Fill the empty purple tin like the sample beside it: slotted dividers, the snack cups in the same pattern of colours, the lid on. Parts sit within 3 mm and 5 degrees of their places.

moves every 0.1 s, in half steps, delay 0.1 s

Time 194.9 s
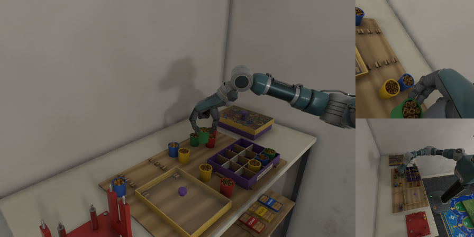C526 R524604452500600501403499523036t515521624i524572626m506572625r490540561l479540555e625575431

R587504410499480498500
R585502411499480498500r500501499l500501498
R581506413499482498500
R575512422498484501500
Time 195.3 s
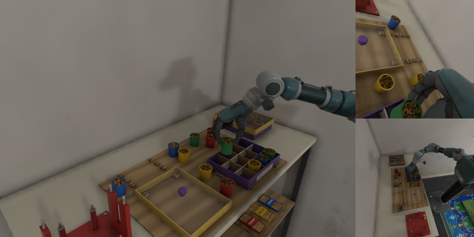C526 R542604434500600501400500509036t515521624i524572626m506572625r490540559l478541553e644573428

R560524437498486501500t501507499r500501499
R545534450499490498500
R526544469499494498500
R512546481499496498500
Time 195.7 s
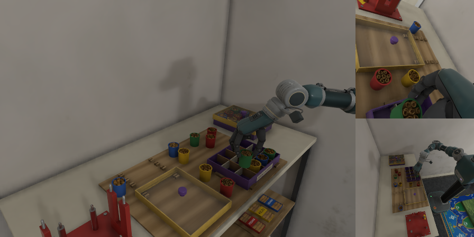C526 R554609422500600501400500501036t515521624i524572626m506572625r490542558l478541552e659569423

R505532493
hold
hold
hold
R498518497
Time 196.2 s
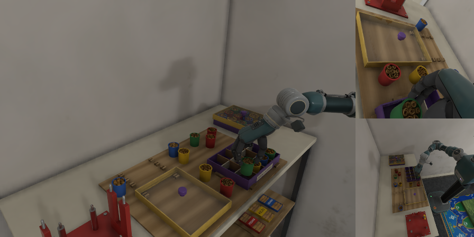C526 R555614422500600500400500500036t515521624i524572626m506572625r490542558l478541552e661569422

R498536497497500499500
R498546497
R500540496t500505499i500497499r500501500
R500526496t500502500i500499500m500499500r500501500
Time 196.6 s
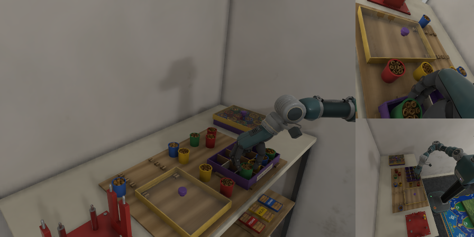C526 R555621422500600498400500500036t515521624i524572626m506572625r490542558l478541552e661571422

R500514496t500499500i500501500m500501500r500499500
Rt500499500i500502500m500502500r500499500
Rt500498500i500502500m500502500
Rt500498500i500503500m500503500
Rt500495500i500508500m500506500r500500501l500499501
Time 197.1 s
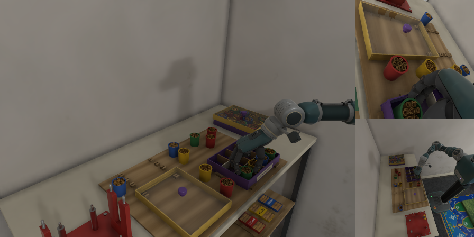C526 R555623422500600499400500500040t515519624i524573626m506574625r490541558l478541552e661572422

Rt500495500i499509500m500506500r500499504l501498503
Ri499508500l501497503
R498488492i500502500l501499505e498488504
R493466488i500498500r500500502
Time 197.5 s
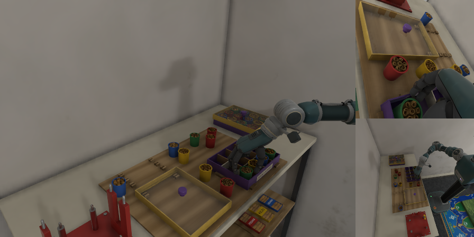C526 R555623422500600499400500500053t515514624i523583626m506580626r490540561l479539555e661572422

R477458476t500499500i500498500m500501500r500500502
R454466457r500500502l500500502
R436480445502500499500r500500502l500500502
R430494439503500501500r500500502
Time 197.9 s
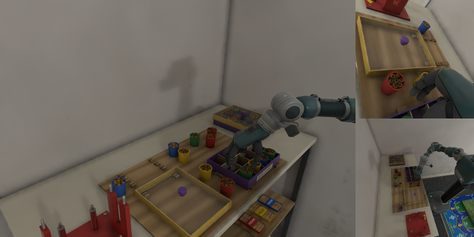C526 R548616416500600499400500500053t515513624i523581626m506581626r490540564l479539558e656573424

R442508448r500500502
R459516461
R480516477
R493510488
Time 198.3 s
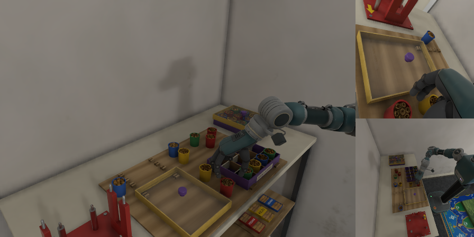C526 R538617407500600500400500500053t515513624i523581626m506581626r491540566l479539560e642582426

hold
hold
R501520497
R501538497t500503500i500497500m500497500
